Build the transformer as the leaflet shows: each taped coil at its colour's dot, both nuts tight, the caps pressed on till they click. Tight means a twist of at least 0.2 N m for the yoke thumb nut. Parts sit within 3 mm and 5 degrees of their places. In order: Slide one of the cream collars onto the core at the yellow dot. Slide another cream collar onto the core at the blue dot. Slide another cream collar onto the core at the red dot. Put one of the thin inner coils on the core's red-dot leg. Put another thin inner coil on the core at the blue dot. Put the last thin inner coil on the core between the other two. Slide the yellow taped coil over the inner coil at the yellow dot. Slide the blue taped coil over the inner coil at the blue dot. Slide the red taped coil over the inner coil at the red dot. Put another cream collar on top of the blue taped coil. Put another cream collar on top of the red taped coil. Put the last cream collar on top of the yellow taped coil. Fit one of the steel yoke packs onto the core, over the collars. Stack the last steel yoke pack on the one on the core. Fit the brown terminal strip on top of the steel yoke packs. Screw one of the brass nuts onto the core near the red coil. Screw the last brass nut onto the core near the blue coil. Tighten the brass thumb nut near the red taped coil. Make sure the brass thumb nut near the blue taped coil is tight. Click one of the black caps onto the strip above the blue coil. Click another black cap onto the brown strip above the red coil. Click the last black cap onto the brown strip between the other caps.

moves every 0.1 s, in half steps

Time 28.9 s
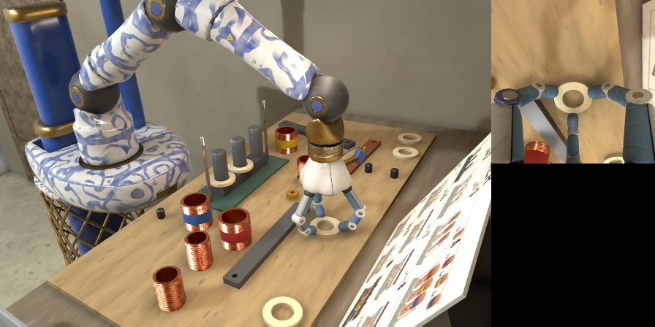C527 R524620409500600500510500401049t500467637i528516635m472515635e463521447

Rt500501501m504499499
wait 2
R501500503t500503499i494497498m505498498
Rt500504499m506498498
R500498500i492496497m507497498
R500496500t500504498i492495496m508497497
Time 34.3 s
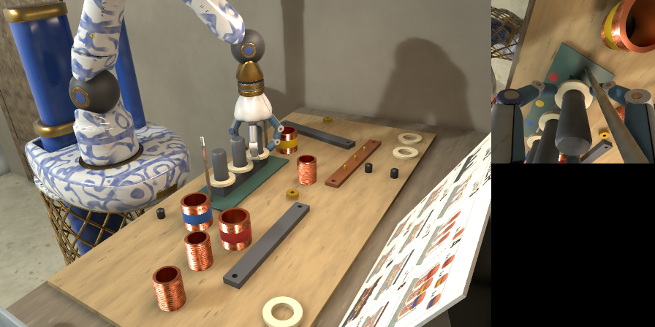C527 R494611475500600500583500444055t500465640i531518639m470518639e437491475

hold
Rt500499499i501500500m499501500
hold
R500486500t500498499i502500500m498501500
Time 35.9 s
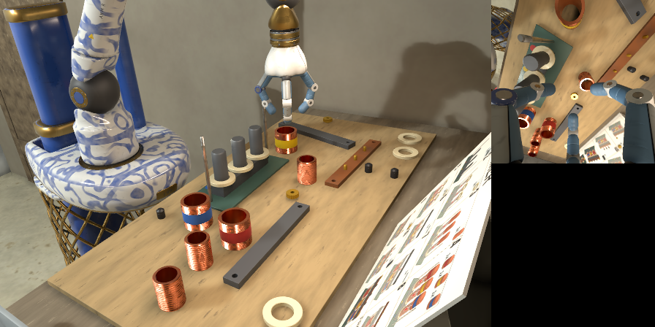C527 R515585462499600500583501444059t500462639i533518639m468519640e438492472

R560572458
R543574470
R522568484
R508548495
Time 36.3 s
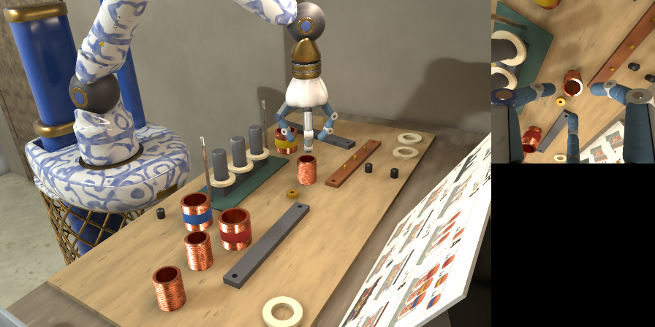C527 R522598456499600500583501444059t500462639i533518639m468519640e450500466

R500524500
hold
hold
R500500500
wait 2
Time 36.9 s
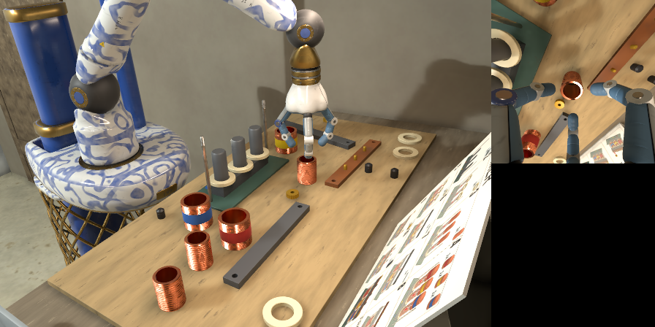C527 R522601456500600500583500444059t500462639i533518639m468519640e451501466

hold
R498514499t500501499i499500499m501499499
R498530496
R498542496t500501499m501500499
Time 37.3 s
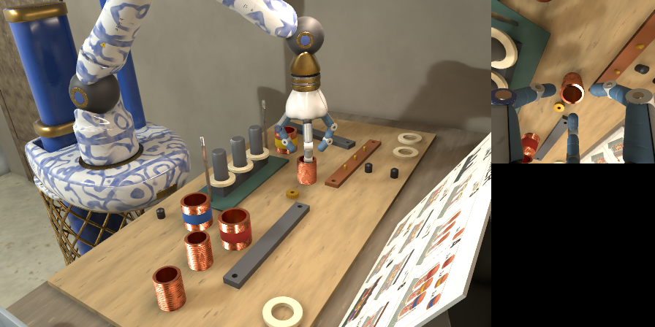C527 R522605456500600500583500444057t500463638i532518638m468518639e452502466

R498542499m500500499
R500534500
R500522500
R498512499
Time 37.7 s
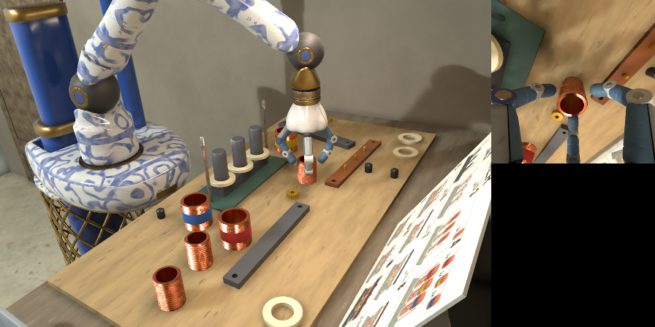C527 R522612456500600500583500444057t500463638i531518638m469518638e455504465

hold
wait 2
Rt500504496i496497494m505497495
Rt500511495i491495495m510495495
Rt500511496i490494496m510494496
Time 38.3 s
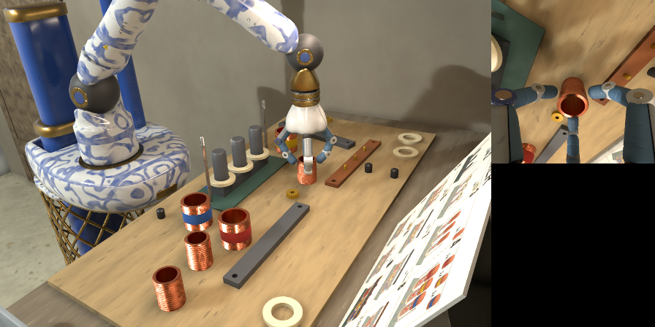C527 R522612456500600500583500444047t500468635i527516634m473516634e455504465

Ri491495498m508495498
Rt500495503i498499499m501499499
Rt500496501i495497496m505497496
Rt500502499i491495494m510495494
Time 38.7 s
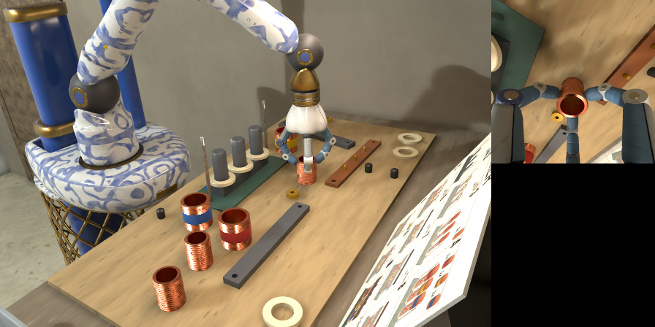C527 R522612456500600500583500444041t500469636i524514634m476513634e455504465

Rt500506498i488494493m512494493
R500492500t500507498i490495495m510495495
R500480500
R495458504
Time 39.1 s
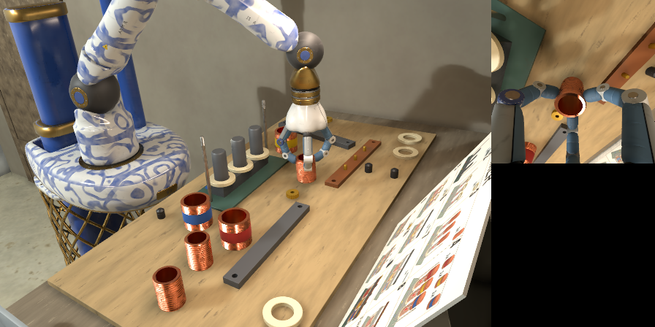C527 R522610456500600500583500444038t500469636i522512632m478512632e455504465

R489434510
R478416516
R462410526
R450412534
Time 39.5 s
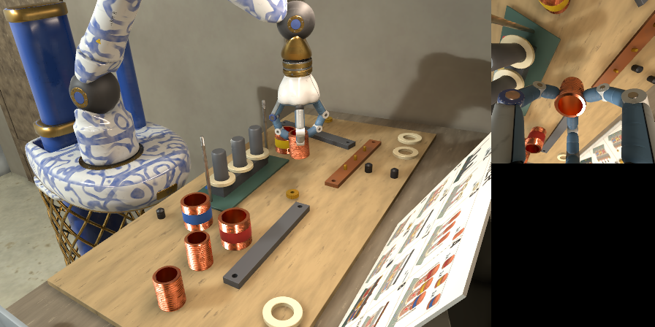C527 R517595459501600500583499444038t500469636i522512632m478512632e445496469

R442418541
R435430546
R428440549
R431460548
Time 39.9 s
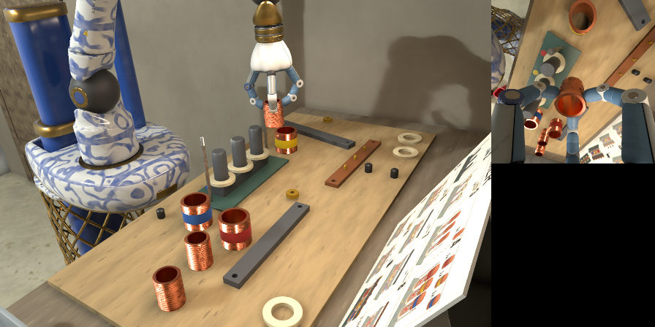C527 R504580469501600499583499444038t500469636i522512632m478512632e428487476

R442484541
R460510529
R479532515
R492534505
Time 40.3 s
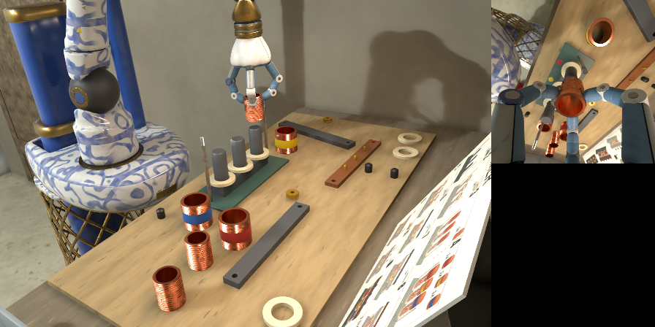C527 R495581475501600499583499444038t500469636i522512632m478512632e421485480

R497518501
R500504500
hold
R500500500
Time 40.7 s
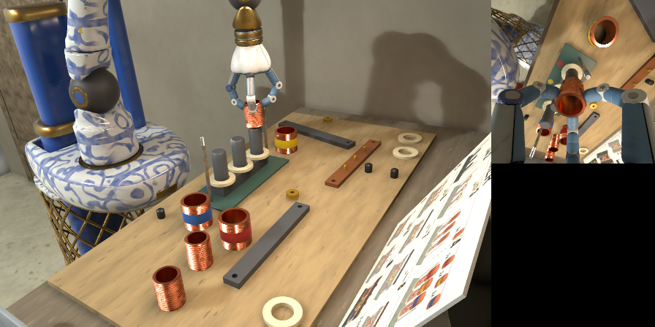C527 R495584475500600500583500444038t500469636i522512632m478512632e422485480

hold
Rt500507497i491495496m509495496
hold
hold
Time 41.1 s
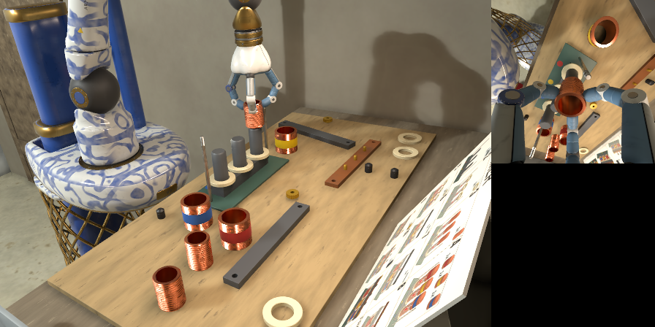C527 R495584475500600500583500444038t500469636i522512632m478511632e422485480

R497504501
R495510504
R496516502
R499518502
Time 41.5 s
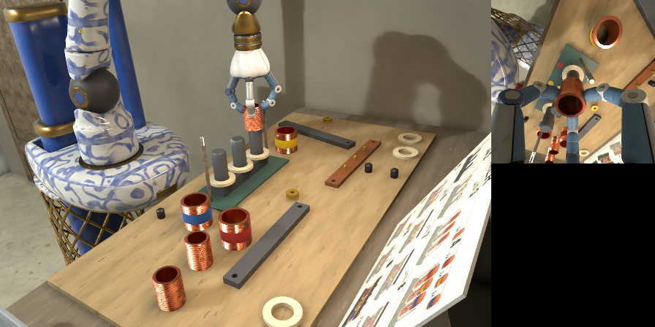C527 R494586476500600500583500444038t500469636i522512632m478511632e423485480

R500530500
R500542500
R500552500
R497554501
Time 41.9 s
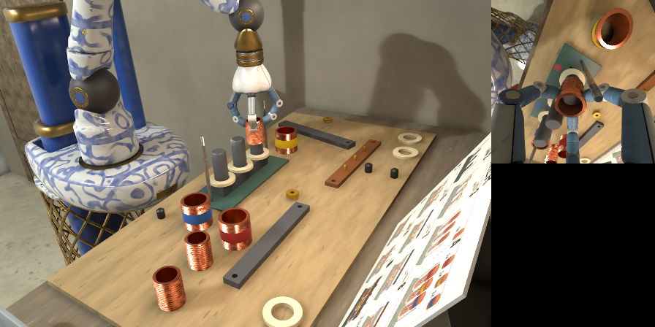C527 R495596475500600500583500444038t500469636i522512632m478512632e427487478

R497544501
R496530502
R496514502
Rt500506497m509493495
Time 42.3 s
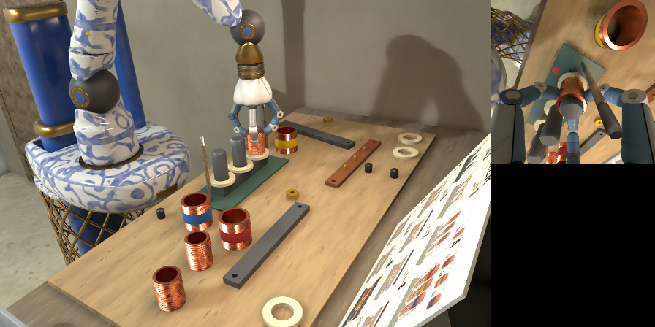C527 R494601475500600500583500444038t500470635i522513632m478512632e431488477

hold
hold
R500498500
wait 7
Rt500505498i494496497m506496497
R497500501t500501499i498499499m502499499
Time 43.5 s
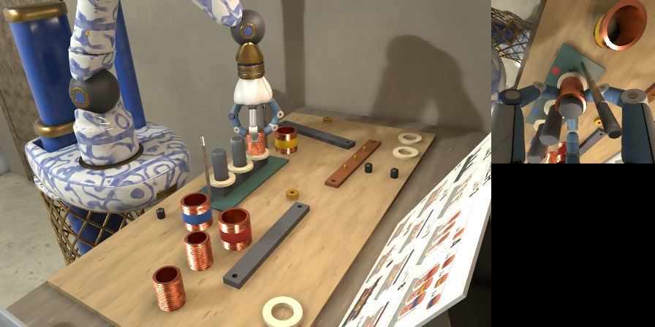C527 R495601475500600500583500444038t500470635i522512632m478512633e431488477

R497502501t500499500i501500500m499500500
Rt500498500i501500500m499500500
Rt500498500i501501500m499500500
Rt500497500i502501500m498501500
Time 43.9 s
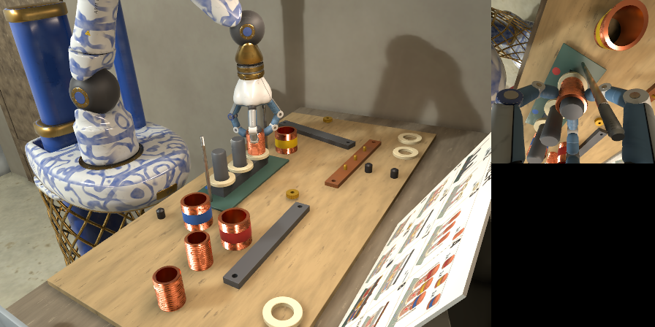C527 R494602476500600500583500444042t500468635i524514633m476513633e431488477

Rt500496501i505503501m494503501
Rt500499500i505503501m494504501
Rt500501499i503502501m497503501
hold
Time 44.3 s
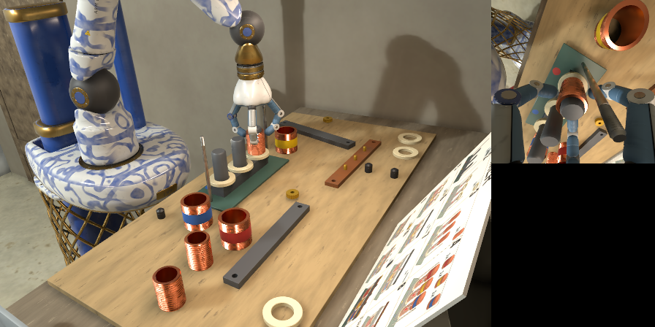C527 R494602476500600500583500444051t500466635i529517634m471517634e431488477

hold
hold
R500492500
R500472500
R498450499
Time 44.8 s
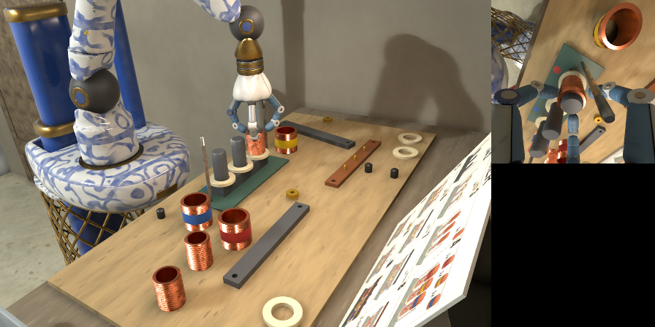C527 R494598476500600500583500444051t500467634i529517634m471517634e430488477

R495436490
R492432476
R484434451
R477444428
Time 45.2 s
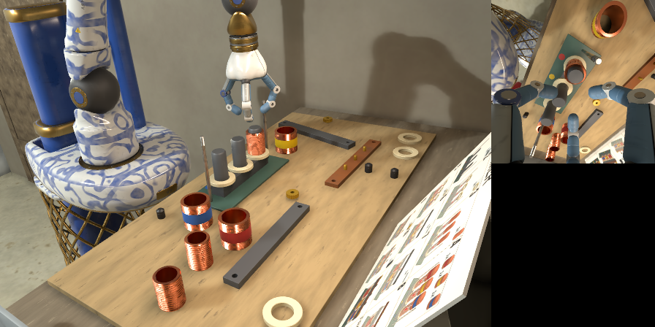C527 R492584468501600500583499444051t500467634i529517634m471517634e421485479

R472458411
R468470401
R464480396
R464486394
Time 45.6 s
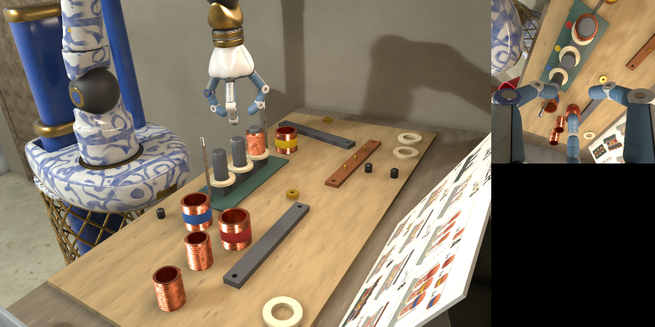C527 R485578448501600500583500444051t500467634i529517634m471517634e416484478

R464494394
R466498395
R464502396
R466506395
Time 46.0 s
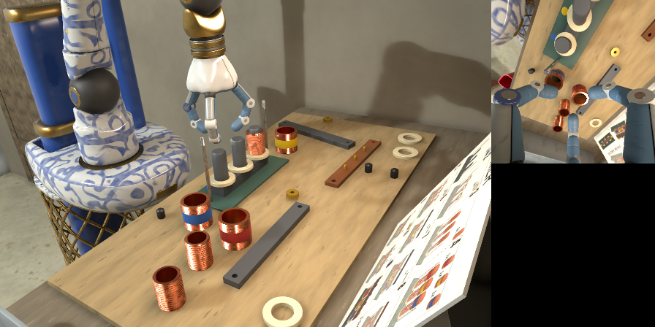C527 R478577428501600501583500444051t500467634i529517634m471517634e417485473

R466510395
R464512396
R464514396
R464518396
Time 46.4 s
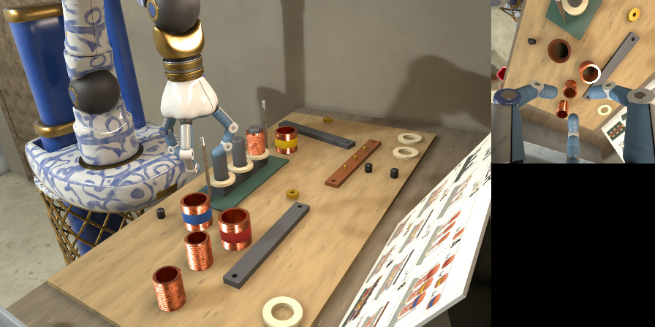C527 R469580403501600501583500444051t500467634i529517634m471517634e421488463

R466524397
R467528400
R467534400
R469540404
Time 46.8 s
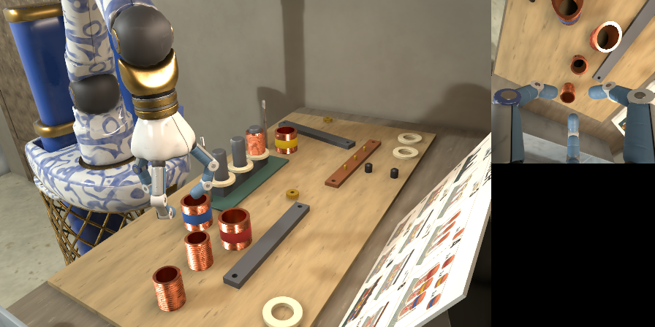C527 R462587381500600501583500444051t500467634i529517634m471517634e426494449

R473548413
R477556428
R486558455
R494552480
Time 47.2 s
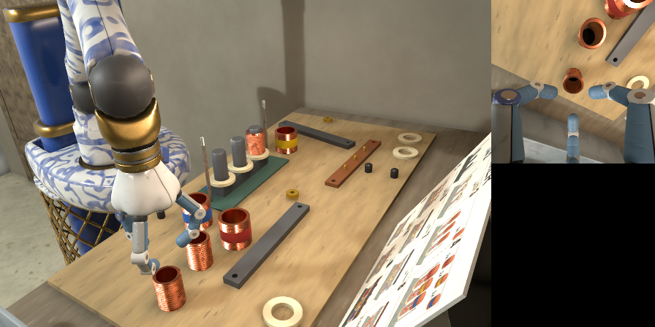C527 R457598368500600501583500444051t500467634i529517634m471517634e428502437

R499532497
hold
R500502500
hold
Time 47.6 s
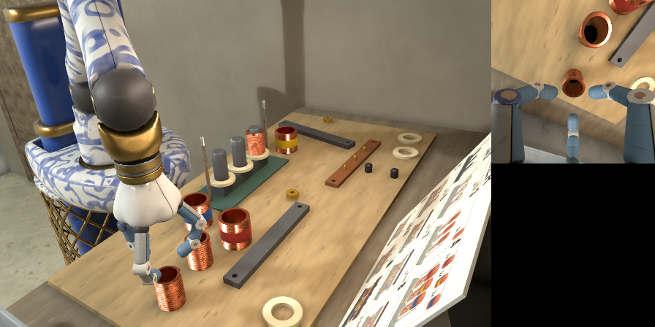C527 R457601368501600500583500444051t500467634i529517634m471517634e429503435

hold
hold
R502514504t500498502i503501504m497501504
R504530505t500497504
R502542504i502501503m498501503
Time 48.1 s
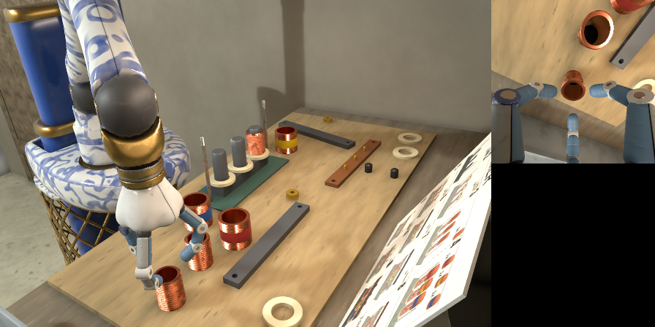C527 R458604369501600500583499444055t500465637i531518637m469518637e429504435

R501544503
R500534500
R500522500
R499512502
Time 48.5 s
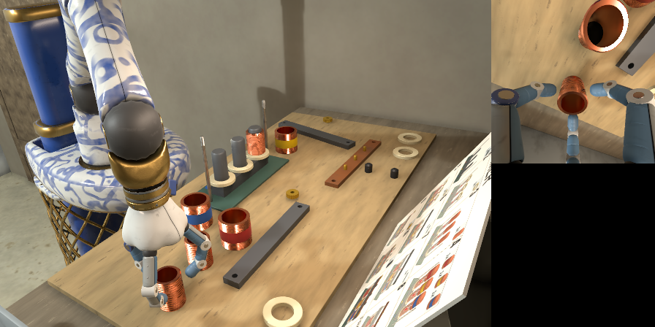C527 R458612369500600500583500444057t500464638i532518638m468518638e430507432

R499504502
hold
hold
Rt500505495i495497494m505497494
Rt500512494i490495494m510495494
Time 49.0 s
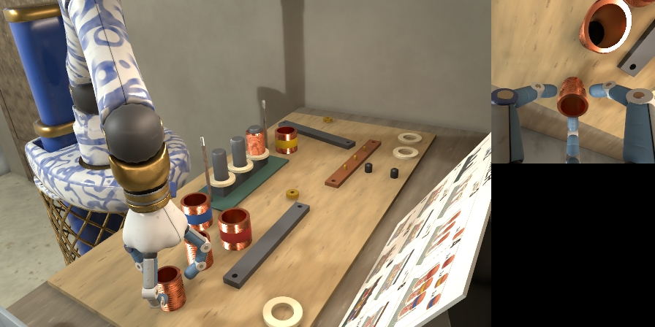C527 R458612369501600500583499444050t500467636i529516635m471516635e431507432

Rt500511495i490495496m510494496
Ri491495499m509495499
Rt500493504i498498499m502499499
Rt500497502i494496496m506497496
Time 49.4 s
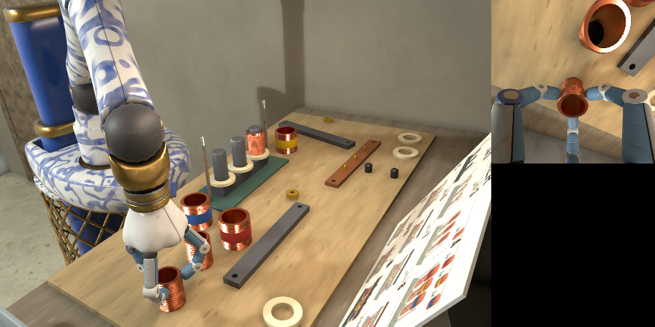C527 R458612369501600500583499444040t500471635i524514634m476513634e430507432

Rt500503499i490495493m509495493
Rt500507497i490495494m510494494
R500492500m509495495
R500480500m509496496
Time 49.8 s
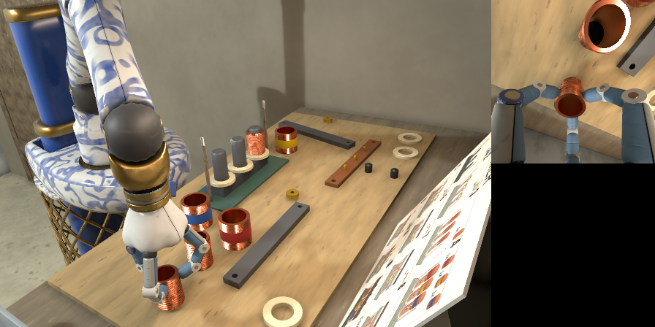C527 R458611369501600500583499444038t500469636i522512631m478512631e430507432

R502464511
R505452529
R511440550
R514430566
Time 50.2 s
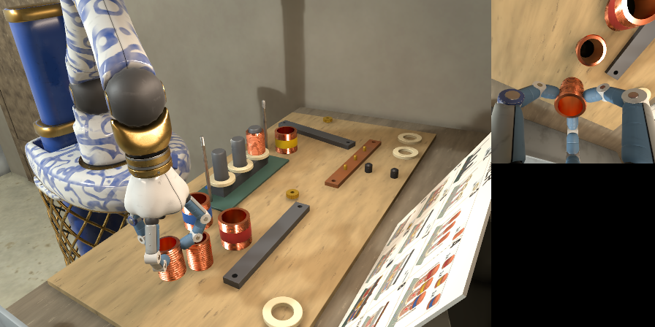C527 R459601376501600499583499444038t500469636i522512631m478512631e429501439

R515428574
R517428577
R517430580
R518432583
